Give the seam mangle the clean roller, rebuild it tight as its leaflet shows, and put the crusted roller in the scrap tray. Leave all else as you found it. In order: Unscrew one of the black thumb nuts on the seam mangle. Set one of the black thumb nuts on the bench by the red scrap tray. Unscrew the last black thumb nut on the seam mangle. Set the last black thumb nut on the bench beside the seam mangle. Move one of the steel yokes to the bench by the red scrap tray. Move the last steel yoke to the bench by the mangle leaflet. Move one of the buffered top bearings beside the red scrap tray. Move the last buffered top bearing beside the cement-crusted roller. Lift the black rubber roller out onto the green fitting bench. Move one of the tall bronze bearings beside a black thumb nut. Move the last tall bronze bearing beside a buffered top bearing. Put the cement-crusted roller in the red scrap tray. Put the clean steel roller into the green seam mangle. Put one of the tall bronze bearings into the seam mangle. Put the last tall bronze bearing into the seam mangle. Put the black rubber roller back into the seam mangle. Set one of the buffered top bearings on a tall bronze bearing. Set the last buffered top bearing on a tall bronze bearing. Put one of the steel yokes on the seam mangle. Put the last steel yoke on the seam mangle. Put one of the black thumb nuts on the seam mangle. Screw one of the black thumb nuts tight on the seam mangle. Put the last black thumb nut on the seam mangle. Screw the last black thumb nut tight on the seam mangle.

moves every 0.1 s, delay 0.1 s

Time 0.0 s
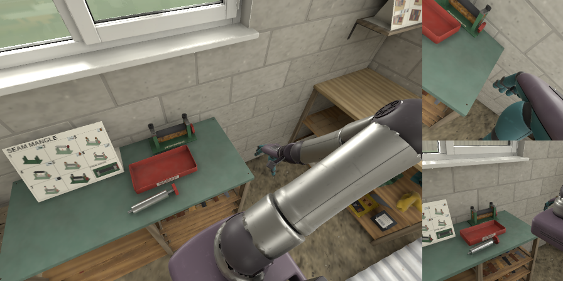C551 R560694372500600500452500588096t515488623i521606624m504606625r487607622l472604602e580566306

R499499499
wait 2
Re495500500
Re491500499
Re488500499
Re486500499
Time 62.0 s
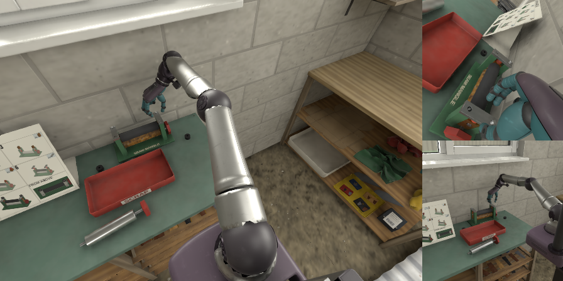C551 R439662420499600499412498452037t515521624i524573625m506573625r490540566l478539559e503601359

hold
hold
R501504498
R502509498
R502514498
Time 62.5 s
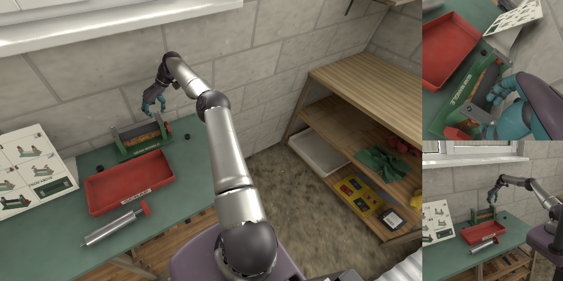C551 R438663420499600499412498452037t515521624i524573625m506573625r490540566l478539559e502602359

R502515498
R501514499
R501512499
hold
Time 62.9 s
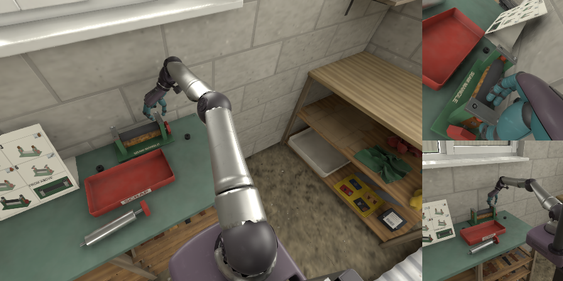C551 R439668419499600499412498452037t515521624i524573625m506573625r490540566l478539559e503604360

hold
hold
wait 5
Rt500512500i500488500m500488500
hold
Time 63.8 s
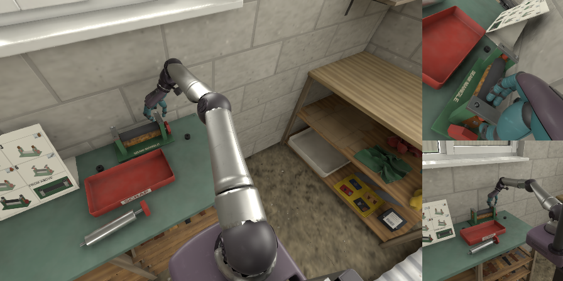C551 R439669419499600499412498452037t515521624i524573625m506573625r490540566l478539559e503605360

Rt500503500i500497500m500498500
Rt501505498i500499499m500498498r500500499
Rt501511496i499497498m500496497r500500497l501501498
Rt501515496i499494498m500493498
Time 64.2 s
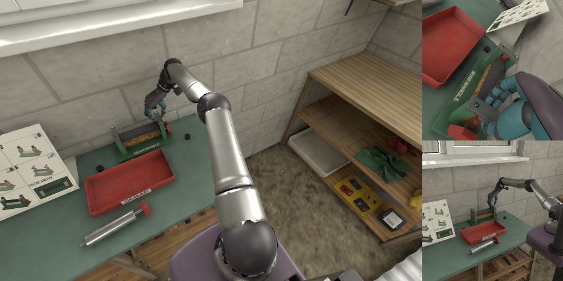C551 R439669419499600499412498452022t515529624i524565625m506565625r490540566l478539559e503605360

Rt501513497r500500497l501501497
R501498498t501512497i499494499r500500497
R501493498m499494498r500500497l500500498
R501483498r500500497l500500498
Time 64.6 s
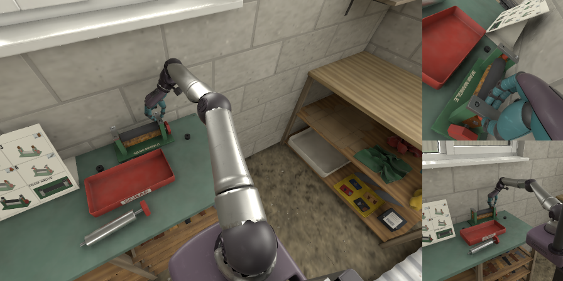C551 R439669419499600499412498452020t515530624i523565625m507565625r490540562l479540556e503605360

R504473495r500500497l500500498
R509468489
R518475479r500501498l500501498
R528492468
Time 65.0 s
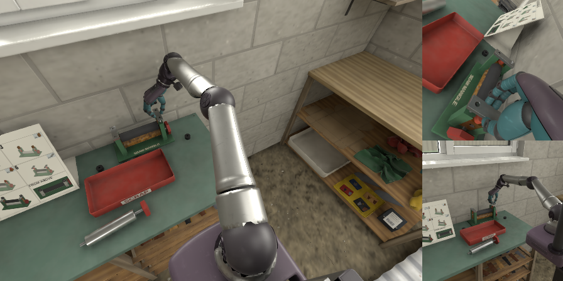C551 R440661417499600499412498452020t515530624i523565625m506565625r490540559l479540554e506599359

R536510458
R540525451r499501498l500501498
R539533452
R534540457
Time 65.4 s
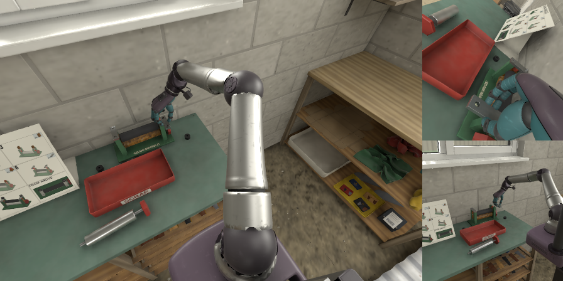C551 R452665404499600499412499452020t515530624i523565625m506565625r490541557l478542551e521584355

R526544467r500502499
R518547477
R511549486
R505550493
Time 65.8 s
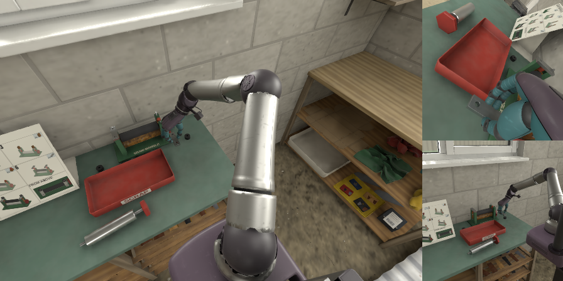C551 R460680394499600499412498452020t515530624i523565625m506565625r490543556l478542551e531582353

R502548497500501500500
R501544498
R501536499
R500526499500500500500
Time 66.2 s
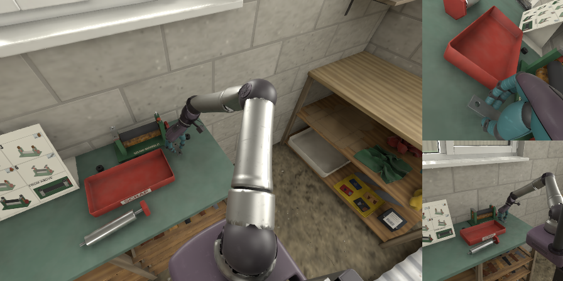C551 R461696393499600499412498453020t515530624i523565625m506565625r490543556l478542551e532591357

R500516499t500511497m500494497
R500508499
hold
hold
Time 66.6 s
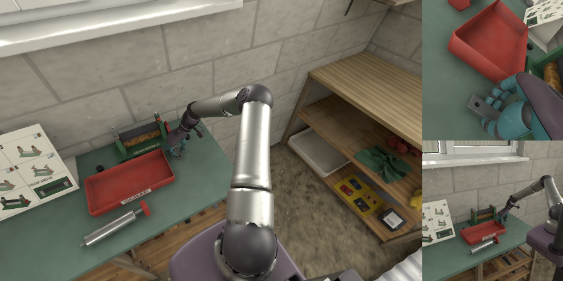C551 R461702393499600498412498453020t515530624i523565625m506565625r490543556l478542551e531597359

Rt500509497i500495498m500495498
R500500499500499500500t500504499i500498499m500498499
Rt500499500i500501500m500501500
R501498499t500497500i500503500m500503500
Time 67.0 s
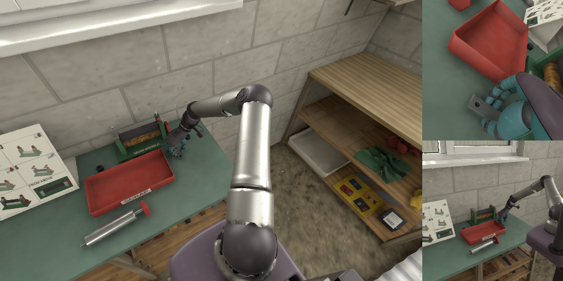C551 R461702393499600499412498452021t515530624i524565625m506565625r490543556l478542551e531597359

R501490499t500495500i500505500m500505500
R500480499500501500500t500491500i500507500m500507500r500499502l500499501
R495468499t500493500i500505500m500505500r500498506l501498505
R489461499r500499505l500498504
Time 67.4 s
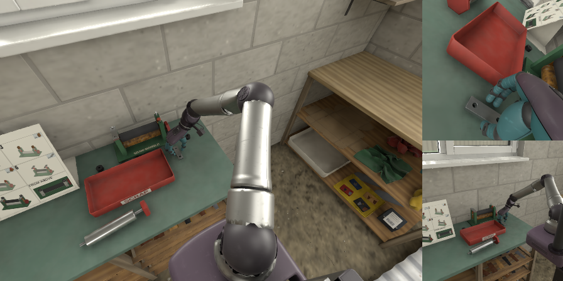C551 R461698393499600499412498452034t515523624i524572625m506572625r490542557l478541551e531595358

R476459500r500499503l501499506
R464460501r500498504
R451464501l501499504
R442467501r500499503l500500502
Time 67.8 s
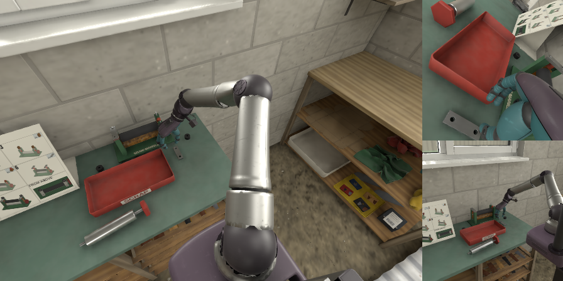C551 R452685394499600499412498453037t515521624i524573625m506573625r490540563l479540558e528588356

R437469501r500500502
R435470501
R435470501501500501500r500501501
R436471501r500501501
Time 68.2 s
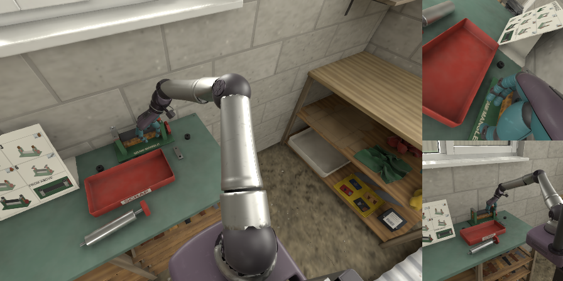C551 R431675394499600498412499453038t515520624i524573625m506573625r490539565l478539559e514587356

R436471502
R437471502
R439472502
R445475501
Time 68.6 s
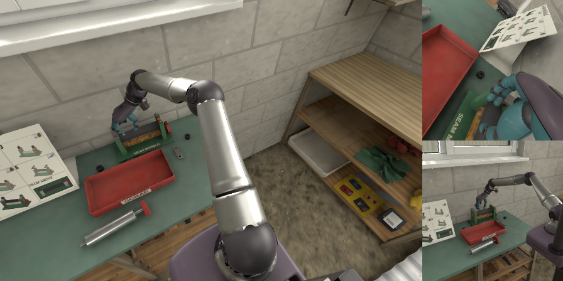C551 R409665395499600499412498452038t515520624i524573625m506573625r490540566l478539559e497590354

R459486500
R474498499
R488503499
hold
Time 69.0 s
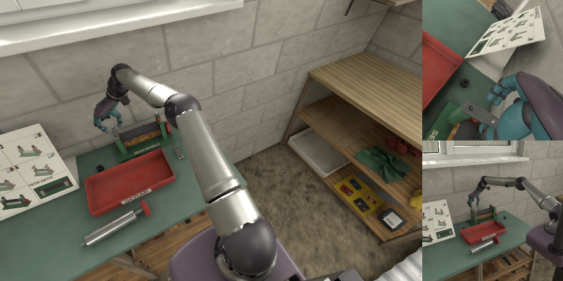C551 R396661395499600499412498452038t515520624i524573625m506573625r490540566l478539559e483598351

R500500500
hold
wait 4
R503499500
hold
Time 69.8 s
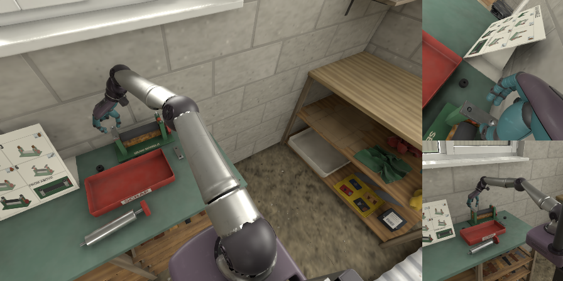C551 R395662396498600499412498453038t515520624i524573625m506573625r490540566l478539559e481600351

hold
hold
hold
R502504499
R502509499
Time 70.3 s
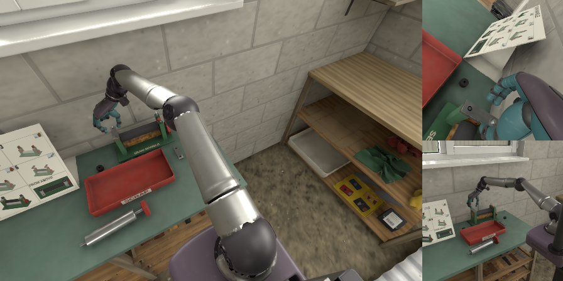C551 R395662396498600499412498453038t515520624i524573625m506573625r490540566l478539559e481600351

R502514499
R502515499
R502515498
R502512499
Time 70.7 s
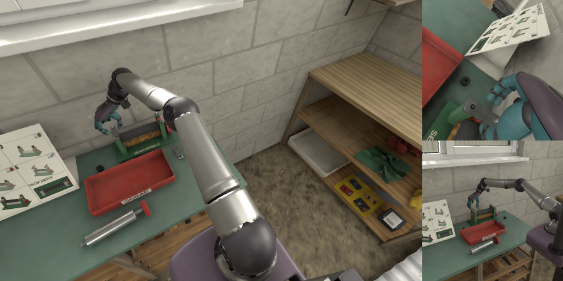C551 R395666396498600499412498453038t515520624i524573625m506573625r490540566l478539559e481601351

hold
hold
R501500499
hold
